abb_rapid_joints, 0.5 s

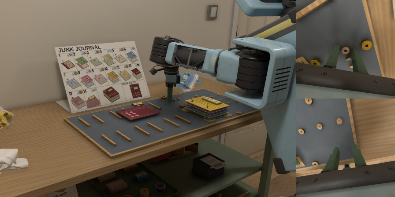R joints 127 47 -105 132 88 -80 -95, 377 -180 60, 0 0 -100, -1 -100 0, 31. L joints 123 15 -106 68 -81 76 -76, 612 93 31, 0 0 -100, 79 -61 1, 31. Torso joints 367. Base. Camera -486 1040 514, 76 -57 -32, -59 -81 3
T_ROB_R: MoveAbsJ [127.4,47.4,-104.5,132.0,87.8,-79.9,-95.3], vmax, fine, tool0;
T_ROB_R: g_MoveTo 31.1;
T_ROB_L: MoveAbsJ [122.7,14.8,-106.4,67.5,-81.4,76.3,-76.5], vmax, fine, tool0;
T_ROB_L: g_MoveTo 31.1;
Set_torso [367.4];
Set_base [0.0,0.0,0.0];

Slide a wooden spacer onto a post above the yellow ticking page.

T_ROB_L: MoveAbsJ [122.2,14.8,-106.6,67.4,-81.7,75.7,-76.5], vmax, fine, tool0;
T_ROB_L: g_MoveTo 0.1;
